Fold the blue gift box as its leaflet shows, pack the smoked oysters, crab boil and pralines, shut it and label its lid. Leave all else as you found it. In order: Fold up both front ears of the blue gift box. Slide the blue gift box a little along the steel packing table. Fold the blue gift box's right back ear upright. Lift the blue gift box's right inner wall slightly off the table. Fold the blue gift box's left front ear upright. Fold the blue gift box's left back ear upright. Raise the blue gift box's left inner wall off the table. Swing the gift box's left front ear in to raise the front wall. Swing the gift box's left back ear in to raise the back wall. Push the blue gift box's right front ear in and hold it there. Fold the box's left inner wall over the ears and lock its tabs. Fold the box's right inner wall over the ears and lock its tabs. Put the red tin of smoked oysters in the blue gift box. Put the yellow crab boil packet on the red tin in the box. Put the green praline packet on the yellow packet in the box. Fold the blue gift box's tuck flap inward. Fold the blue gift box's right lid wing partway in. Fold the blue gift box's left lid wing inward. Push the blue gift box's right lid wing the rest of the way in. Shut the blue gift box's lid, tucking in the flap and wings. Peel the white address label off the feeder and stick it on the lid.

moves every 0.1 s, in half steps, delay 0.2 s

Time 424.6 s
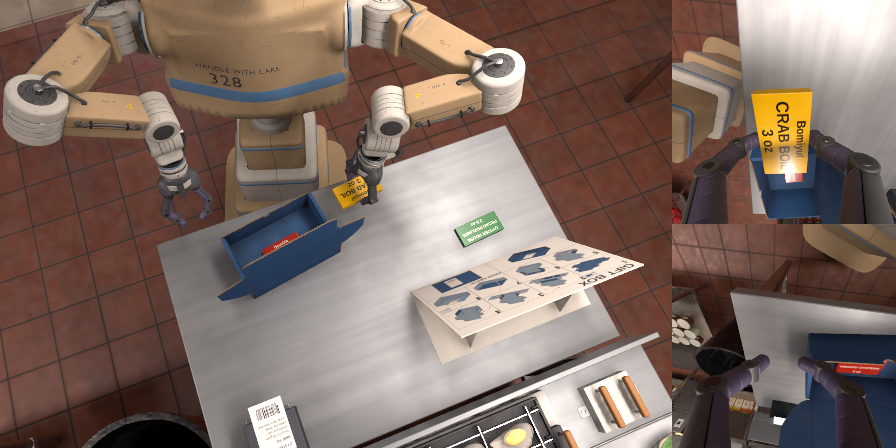C572 R418783350506590458592512538032t500475646i500524646e377684365 L513779370485598492546500411051t500534646i500467646e571691382

L421488467e427492462
L422492447501498502500e430498467
L426494431
L428498422500498502500
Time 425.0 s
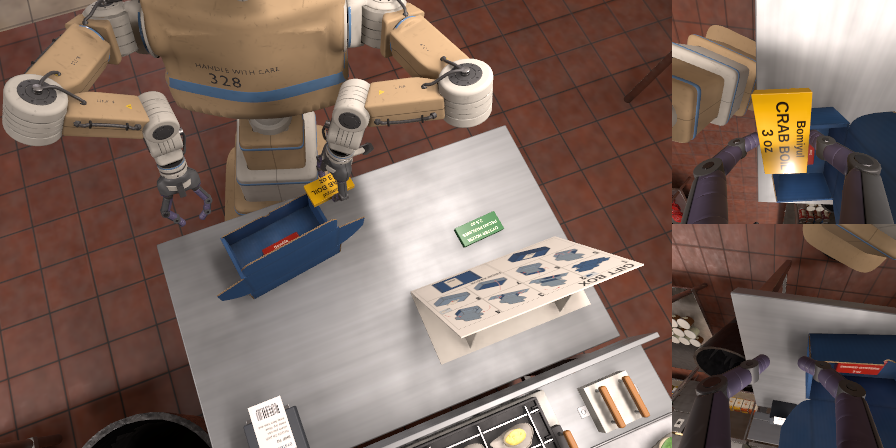C572 R418783350506590458592512538032t500475646i500524646e377684365 L496776366485599492547500412051t500534646i500467646e555688374

L431498418
L429498418498498500500
L432502423
L448526441498498501500
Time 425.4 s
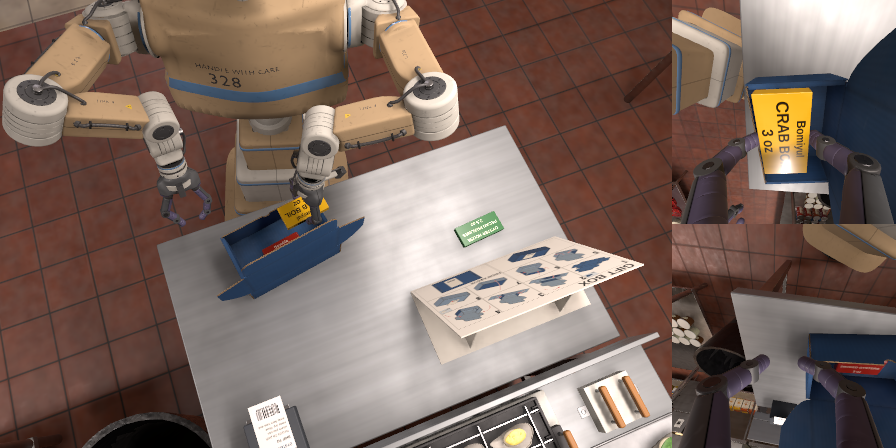C572 R418783350506590458592512538032t500475646i500524646e377684365 L481776349485599493548501412051t500534646i500467646e539690368

L470548460
L490540483498498501500
hold
hold
